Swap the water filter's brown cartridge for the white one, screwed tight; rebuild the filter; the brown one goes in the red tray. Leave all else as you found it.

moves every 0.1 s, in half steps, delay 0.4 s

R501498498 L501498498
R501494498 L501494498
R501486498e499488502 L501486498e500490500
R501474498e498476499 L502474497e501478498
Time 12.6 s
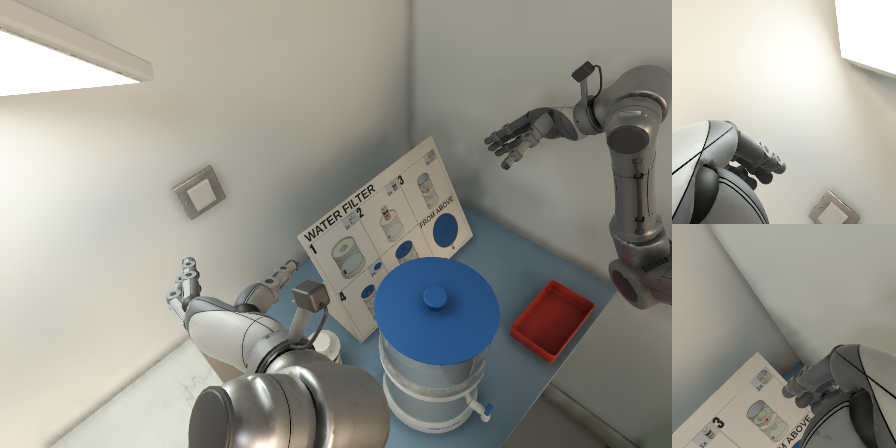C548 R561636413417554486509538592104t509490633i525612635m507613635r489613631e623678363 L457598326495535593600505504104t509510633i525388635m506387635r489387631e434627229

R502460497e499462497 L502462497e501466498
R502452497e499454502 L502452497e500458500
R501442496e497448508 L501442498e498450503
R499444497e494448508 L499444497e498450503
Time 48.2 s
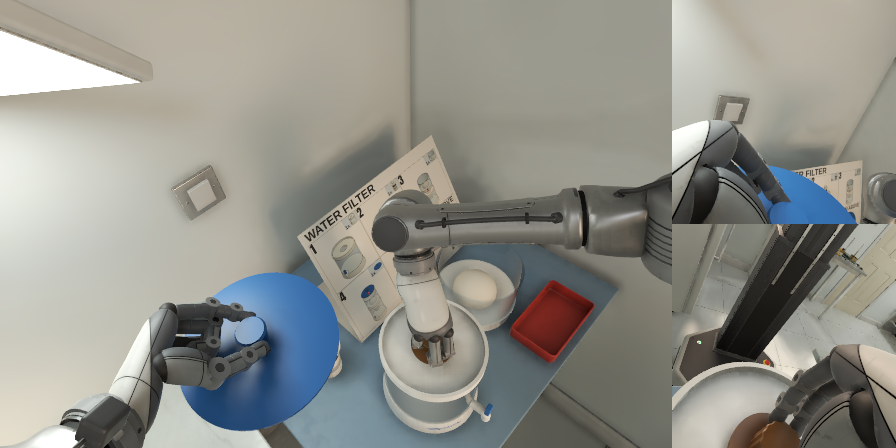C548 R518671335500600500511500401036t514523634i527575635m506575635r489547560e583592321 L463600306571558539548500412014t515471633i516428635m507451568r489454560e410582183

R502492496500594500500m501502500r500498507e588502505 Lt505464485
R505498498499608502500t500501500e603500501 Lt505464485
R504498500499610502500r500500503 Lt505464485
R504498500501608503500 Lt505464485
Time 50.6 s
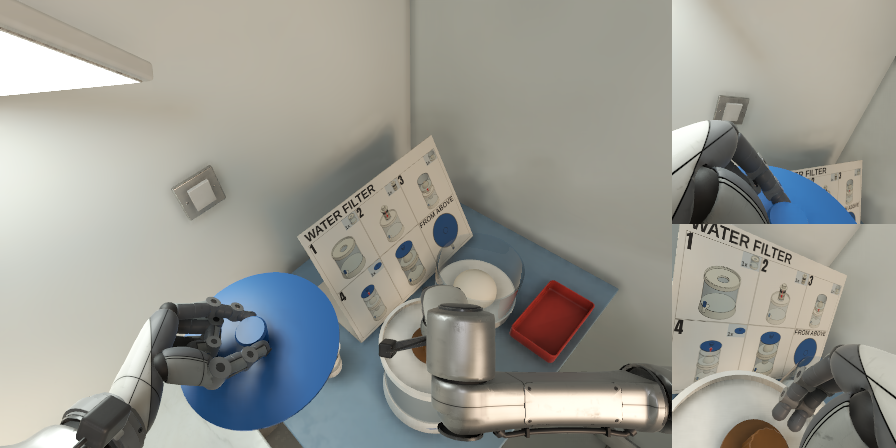C548 R519666335500600500511500599048t513519634i526583635m507583635r489543571e601636291 L463600306571559539548500412014t515471633i516428635m507451568r489454560e410583183

R505522502t501504500i500495500m500495500 Lt504464485
R504518502500496500500t501504500i500495500m500495500 Lt503464485i506534485
R503510499500496500500t500499500i500495500m500495500 Lt503464485
R503502499502494501500i500495500m500495500 Lt503464485
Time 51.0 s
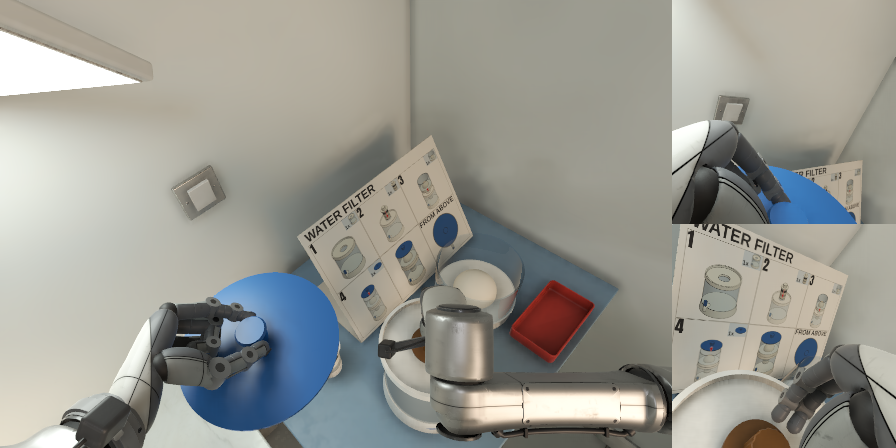C548 R519668335500600500511500599042t514522634i526580635m507580635r489543571e601637291 L463600306571558539548500412014t515471633i516428635m507451568r489454560e410583183

R503500499502488501500i500499500m500495500 Lt504464485
R501498498500482500500m500495500 Lt504464485
R502498496500472500500t501508499i499495499m500497499 Lt504464485
R501498498499460502500t502522495i498487497m499491496r500500497e541478521 Lt504464485
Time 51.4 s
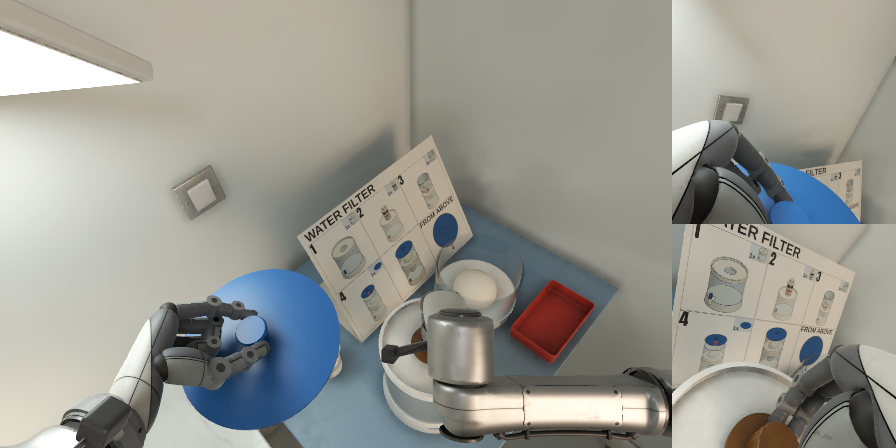C548 R519671335500600500508500600035t514522634i526575636m507574635r489543571e602637290 L463600306571559539548500412014t515470633i519428635m507451568r489454560e410583183

R501500498499432502500t503529492i498484495m499488494 Lt504464485
R503500499500406500500t502528492r500500497 Lt504464485
R503500497500390500500t503531490i498483495m500486494r500500497e588426553 Lt504464485
R503500497497388501500t503534488i497481494m500485493r500500497 Lt505464485
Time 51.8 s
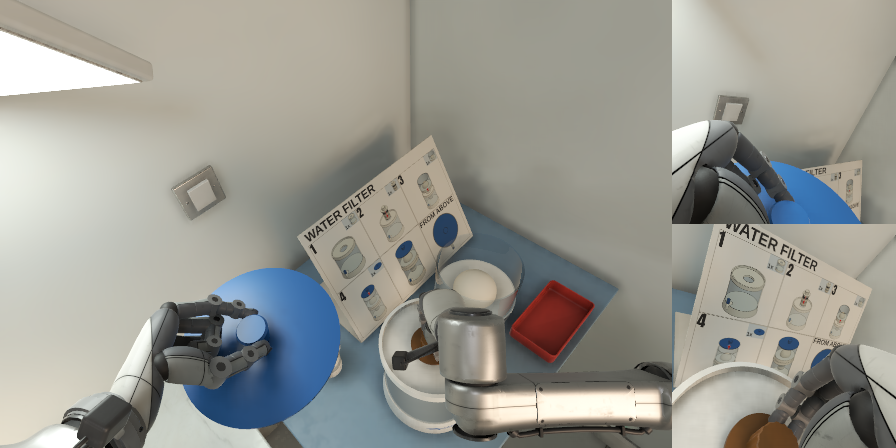C548 R519671336501600501492499600033t514523634i526574636m507571636r489543571e606636292 L463600306571559539548500412014t515470633i519428635m507451568r489454560e410583183

R503500497497388501500t503537487i497479493m500482492r500500497 Lt505464485i503534485
R504502495497390501500t503536487i497478493r500501497 Lt505464485
R504502495497396501500t503536487r500501497 Lt505464485
R506502496496402500500t503536487r500501497 Lt505464485
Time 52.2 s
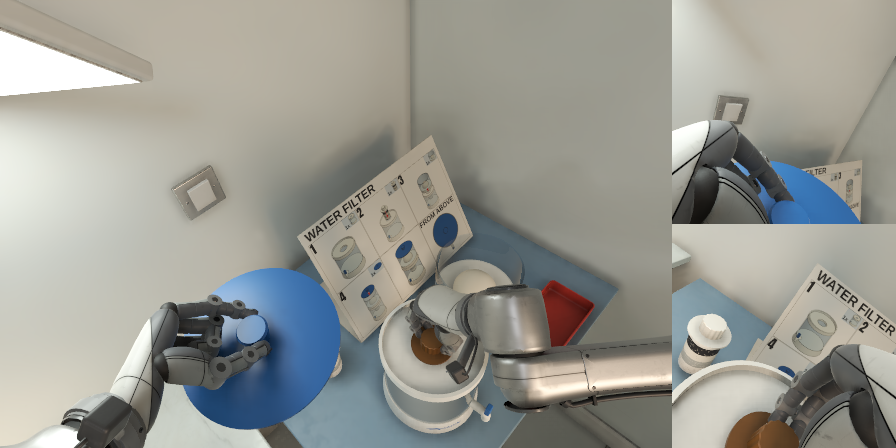C548 R519671336501600501433500574031t514525634i526573635m506571635r489544567e621626299 L463600306571559539548500412014t515470633i519428635m507451568r489454560e410582183

R508502497496408498500t503536487 Lt505464485
R509502500498408499500t503536487r500501498 Lt505464485
R508502497499404497500t503536487 Lt505464485
R508502497499398497500t503535487r500502499 Lt505464485
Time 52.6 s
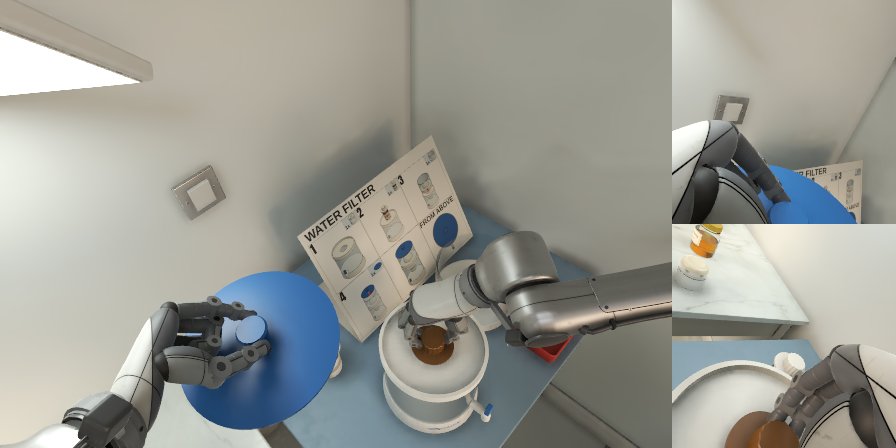C548 R518671336500600501400500507030t515526634i527573635m507571635r489544563e628604313 L463600306571559539548500412014t515471633i516428635m507451568r489454560e410582183

R507502499497390497500t503535487 Lt505464485
R507504499497386497500t503536487 Lt505464485
R507504499499388497500t503536487 Lt505464485
R509504500500388496500t503535487 Lt505464485
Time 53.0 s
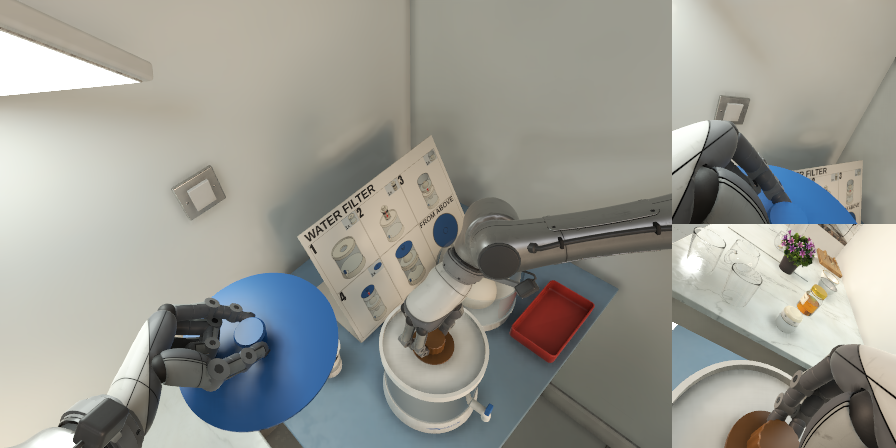C548 R518671335500600502417501444030t515526634i527573636m507571635r489546560e617590321 L462600306571558539548500412014t515471633i516428635m507451568r489454560e409582183

R509502500500400496500t503536487e388492486 Lt505464485
R508502502500440496500t503536487 Lt505464485
R510502502502478496500t503536487 Lt505464485
Rt503536487 Lt505464485
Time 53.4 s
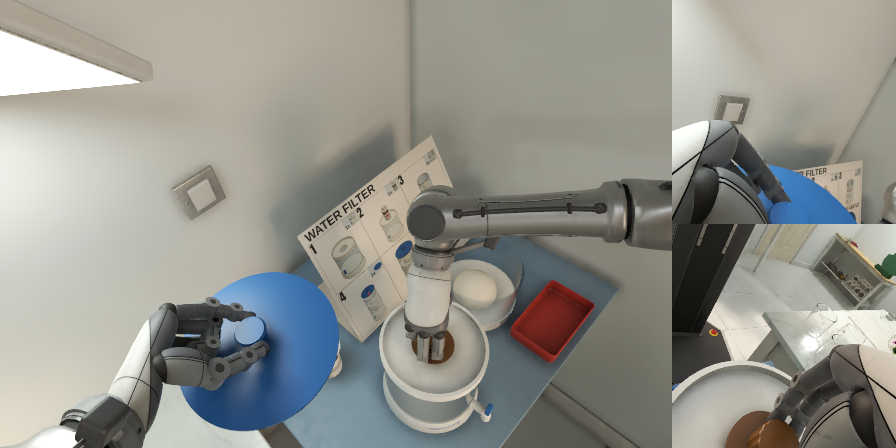C548 R518671335498600500480500402030t515526634i527573636m507571635r489547560e596592322 L462600306571558539548500412014t515471633i516428635m507451568r489454560e410582183

Rt503536487 Lt505464485
Rt503536487 Lt505464485
Rt501524493i497486496m499488495 Lt505464485
R507502503501502498500t500506499i499497499m500497499 Lt505464485
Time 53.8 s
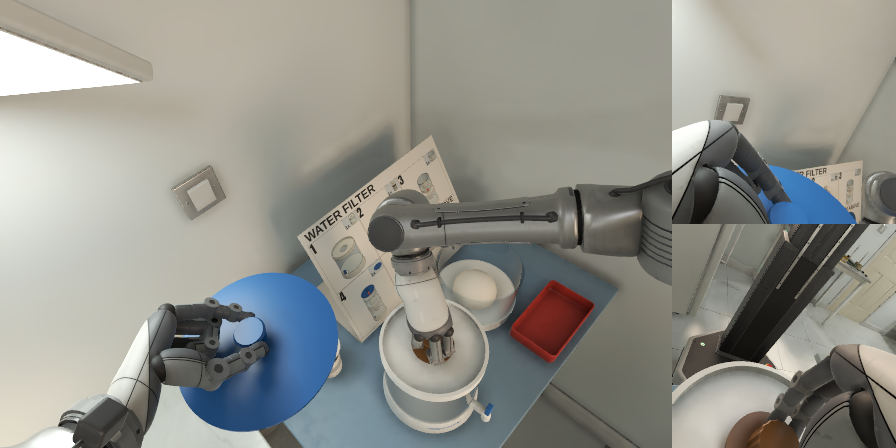C548 R518671335499600499517500401030t515526634i527573635m507571635r489547560e582591321 L462600306571558539548500412014t515471633i516428635m507451568r489454560e410582183

R508500502501504498500t500499500i500501500m500501500 Lt505464485
R508498502501508498500 Lt505464485
R508496502501510498500t500499500 Lt505464485
R508488502500516500500t500499500i500501500m500499500 Lt504464485
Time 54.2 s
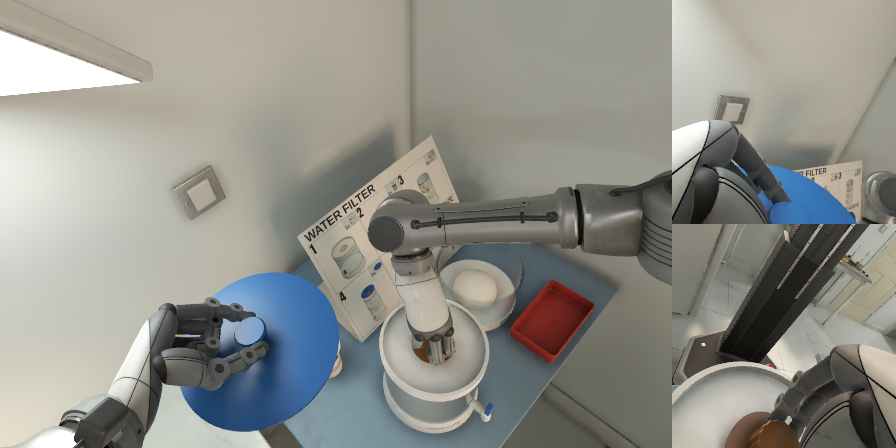C548 R518671335500600500517500401031t514525634i527573636m507572635r489547560e582591321 L462600306571558539548500412014t515471633i516428635m507451568r489454560e410582183

R506480501502522501500t499496500i500503500m501502500 Lt504464485
R504474500502530501500t499495500i500508500m500506499r500498504 Lt504464485
R503474499500546500500t499495500i499507499m500508498r500497507 Lt504464485
R503484499500574500500i499504500m500506499r500497507 Lt504464485
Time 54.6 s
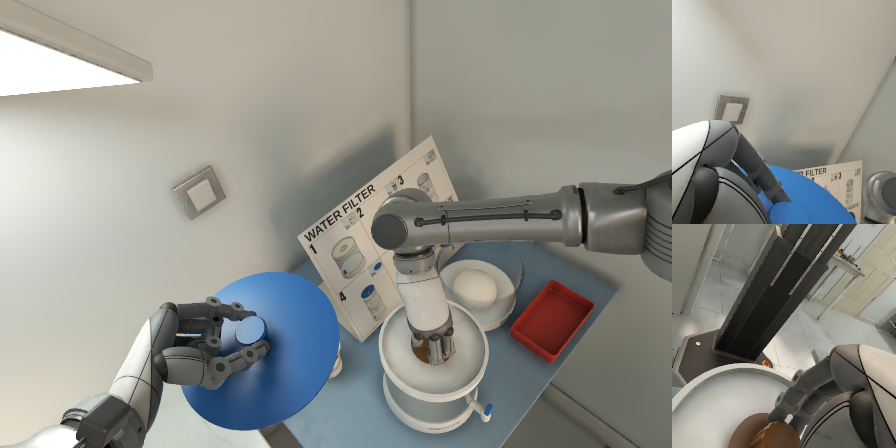C548 R518671335500600500511500401035t514524634i527575636m507575636r489547560e583591321 L463600306571558539548500412014t515471633i516428635m507451568r489454560e410582183

R504494500500598500500t500499500i499501500m500502500r500499506e592500505 Lt504464485
R504496500499610502500r500500504 Lt504464485
R505496498499610502500r500500503 Lt504464485
R503498497501608503500 Lt504464485
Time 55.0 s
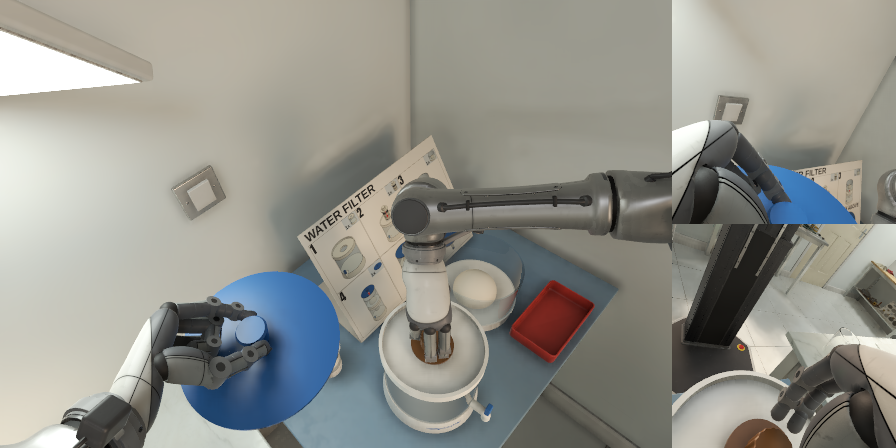C548 R519666336500600501484501401048t513519634i526583635m507583635r489544565e591589323 L463600306571558539548500412014t515471633i516428635m507451568r489454560e410582183

R503500497501604503500 Lt504464485
R501500494500598504500e570524477 Lt504464485
R497498492500592504500e558578456 Lt504464485
R499498493502596505500e543614440 Lt504464485
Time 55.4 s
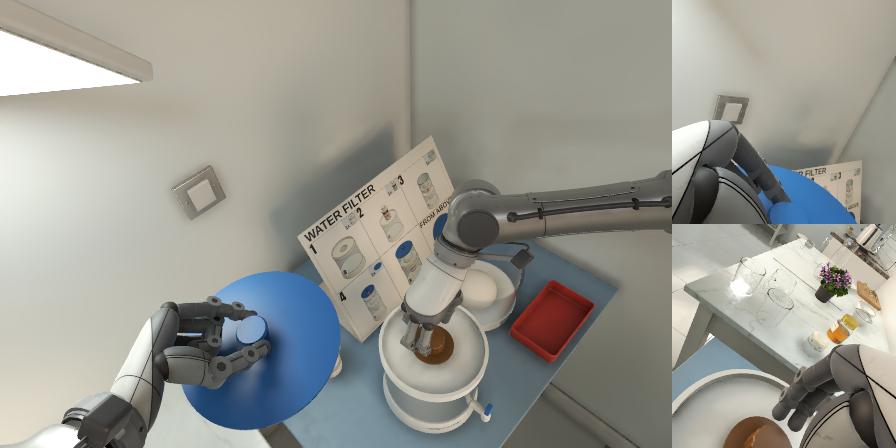C548 R519666336502600500421502439049t513518634i526583635m507583635r489544571e611589323 L463600306571559539548500412014t515471633i516428635m507451568r489454560e409583183

R501498498503606503500 Lt504464485
R501498498504610502500 Lt504464485
R499500497504612502500 Lt504464485
R499500497504612502500 Lt504464485
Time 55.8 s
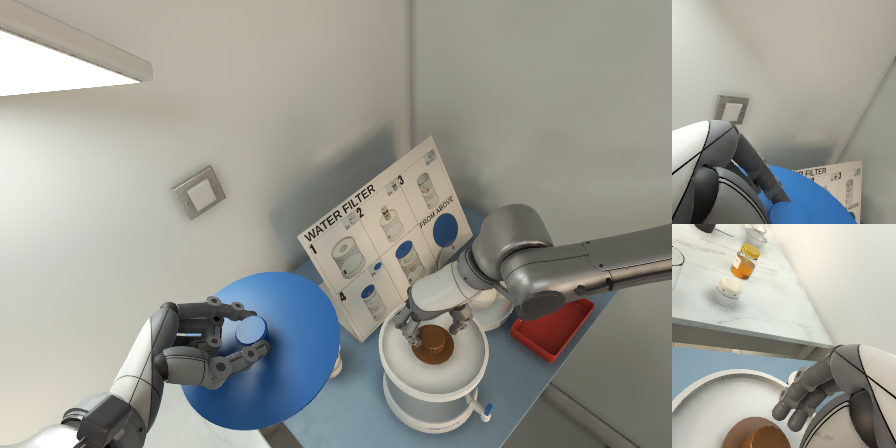C548 R519666335502600499400502503049t513518634i526583635m507583635r489543571e626594318 L463600306571559539548500412014t515471633i516428635m507451568r489454560e410582183

R498500499503614499500 Lt504464485
R498498499503614497500 Lt504464485
R499498497503612497500e380558458 Lt504464485
R500498496503584497500 Lt504464485
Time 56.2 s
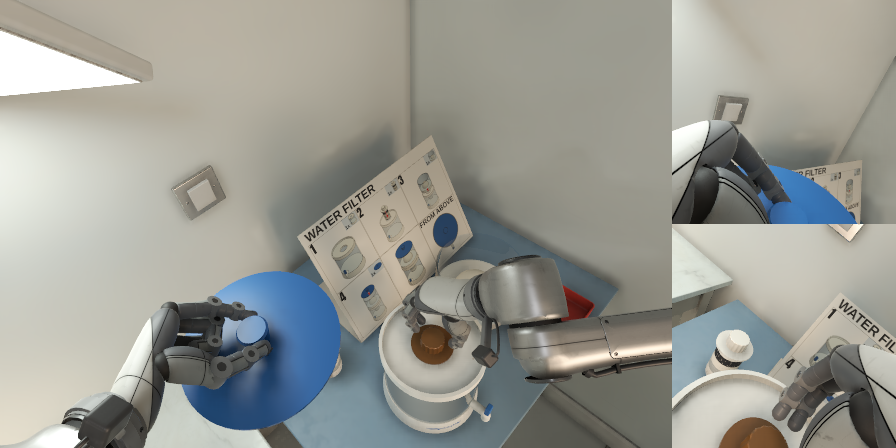C548 R519666335500600499430501572049t513518634i526583635m507583635r489543571e627617305 L463600306571559539548500412014t515471633i516428635m507451568r489454560e410582183

R502498496502544496500 Lt504464485
Lt504464485
Lt504464485
Lt504464485
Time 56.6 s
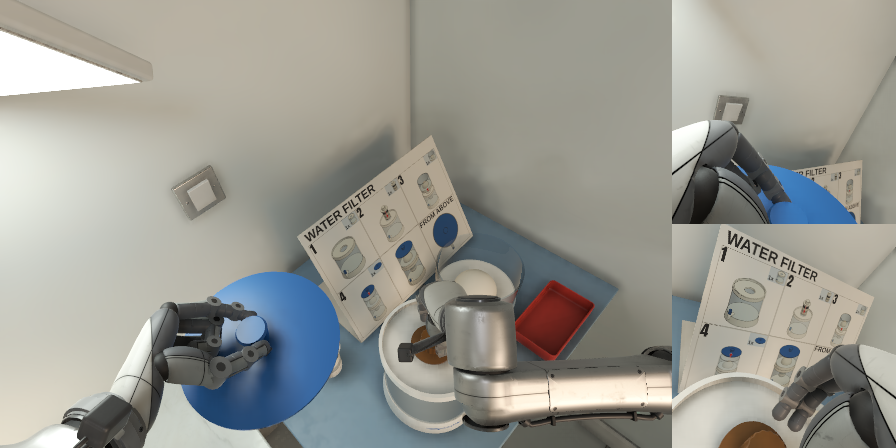C548 R519666336499600499500501600049t513518634i526583635m507583635r489543571e608633295 L463600306571559539548500412014t515471633i516428635m507451568r489454560e410583183

Lt504464485
Lt504464485
R500498500 Lt504464485
Lt504464485
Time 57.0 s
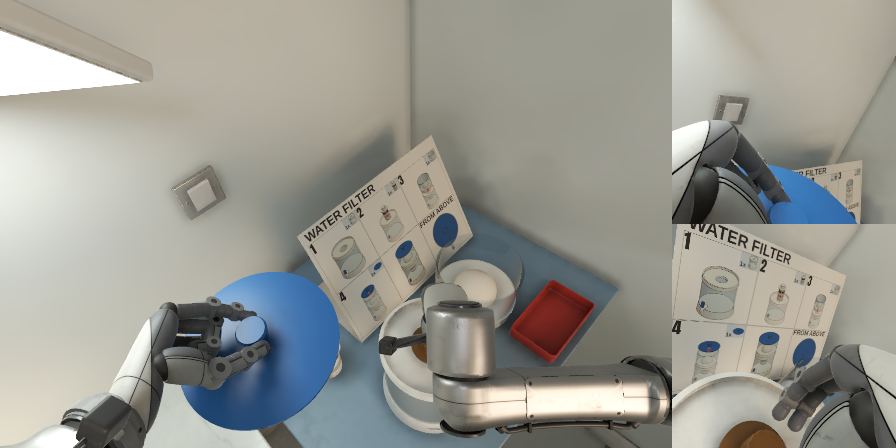C548 R519666335500600500511500599049t513518634i526583635m507583635r489543571e602635293 L463600306571559539548500412014t515471633i516428635m507451568r489454560e410582183

Lt504464485
Lt504464485
Lt503464485
R501502498t500502500i500498500m500499500 Lt503464485
R502512496t501505500i500495500m500496500 Lt503464485
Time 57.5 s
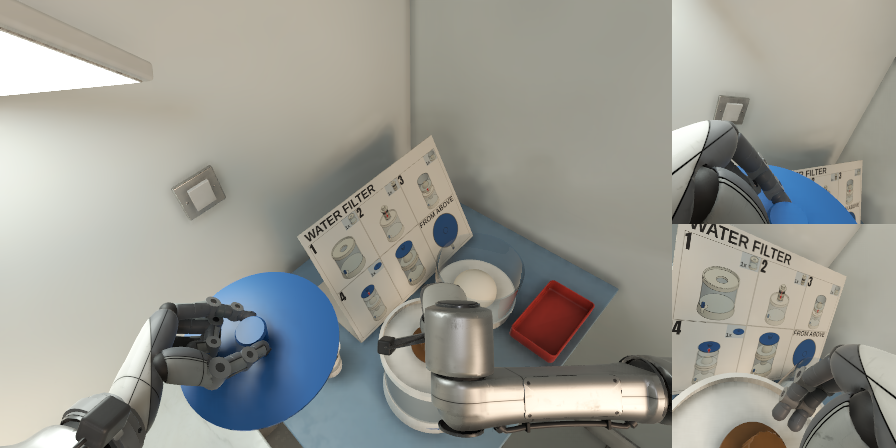C548 R519666336500600500511500599049t513518634i526583635m507583635r489543571e601635293 L463600306571559539548500412014t515471633i516428635m507451568r489454560e410583183

R502520496500498500500i500495500 Lt503464485
R503520497500496500500t501504500i500495500m500496500 Lt503464485
R503516499t500503501i500495500m500496501 Lt503464485
R503510499502496501500t500503501i500495500m500496501 Lt503464485
R503504499502494501500t500498500i500495500m500495500 Lt503464485
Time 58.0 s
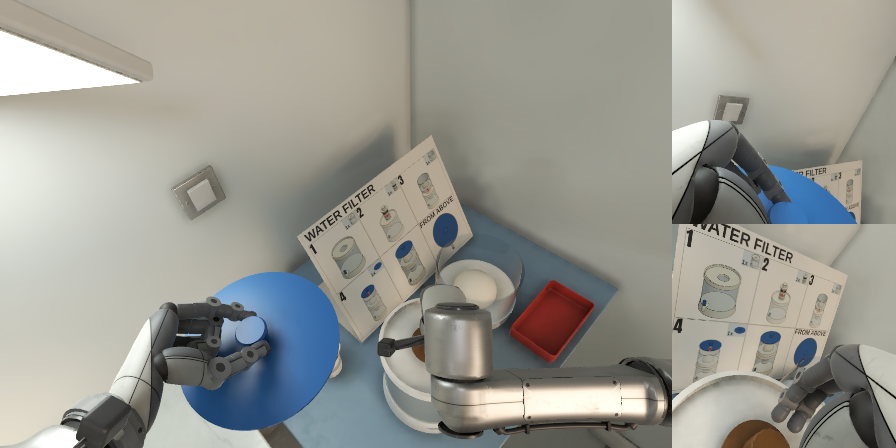C548 R519668335500600500511500599043t514521634i526580635m507581635r489543571e601635293 L463600306571559539548500412014t515471633i516428635m507451568r489454560e410583183

R503500499499488502500i500499500m500494500 Lt503464485
R503498499499482502500m500494500 Lt503464485
R503498497500472500500t501510499i499494499m500496499 Lt503464485
R502498496500458500500t502525495i498488497m499491496r500500497e542476524 Lt503464485
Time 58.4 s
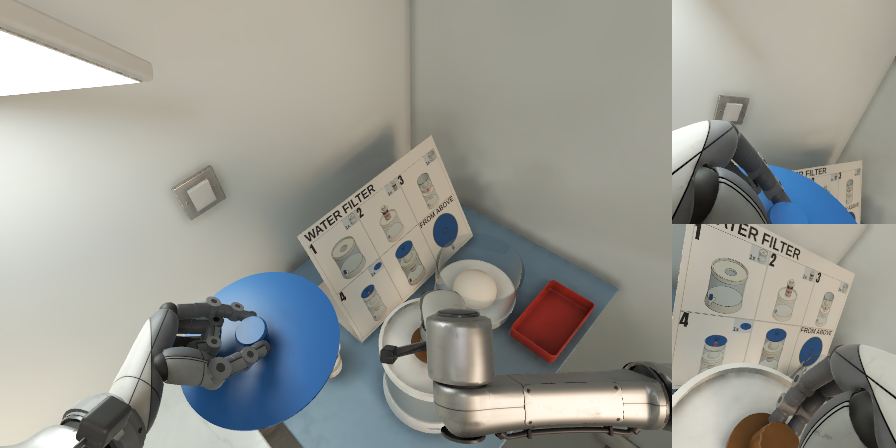C548 R519671335501600500508500600036t514523635i526574636m507576636r489543571e602636292 L463600306571559539548500412014t515471633i516428635m507451568r489454560e410583183

R502500496500432500500t503532491i498483495m499487494 Lt503464485
R501500498499408502500t503533489i498481494m499485493r500500497 Lt503464485
R501500498497398501500t503530490i498482494m500486494r500500497e581428548 Lt503464485
R502500496497396501500t503532489i497481494m500485494r500500497 Lt503464485
